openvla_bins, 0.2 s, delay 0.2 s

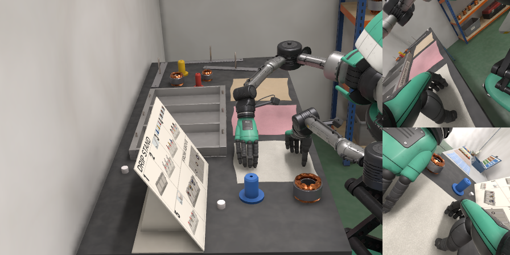R 208 104 1561, 8 89 45, -5 45 -89, 64, tips 15 7 125, 21 86 126, 4 87 125, -12 87 122, -27 89 109. L 374 96 1548, 7 88 47, -5 47 -88, 63, tips 14 -8 125, 21 -86 126, 4 -87 125, -12 -87 121, -28 -89 109. Base. Camera 845, -7 -88 -46

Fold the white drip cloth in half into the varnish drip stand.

128 128 128 128 128 128 168 128 128 128 128 128 128 128 127 128 128 127 128 128 127 128 128 129 128 128 128 128 168 128 128 128 128 127 127 128 128 128 128 128 128 128 129 128 128 128 128
